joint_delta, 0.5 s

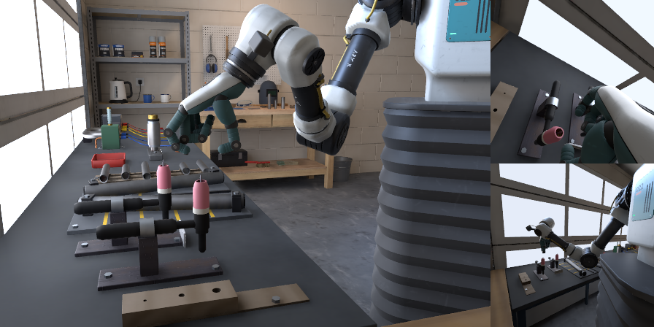R joints 23 16 103 -17 -106 54, 468 -408 200, 1 1 -100, 41 -91 0, 28, tips 16 17 107, 16 77 108, 7 44 74, -10 41 66, -22 39 59. Torso joints 447. Base. Camera 1029 -102 320, -90 -38 -20, -38 92 0

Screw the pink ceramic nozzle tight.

R542396525381450439501t500500500i500500500m500500500r500500500l500501501 B500500500
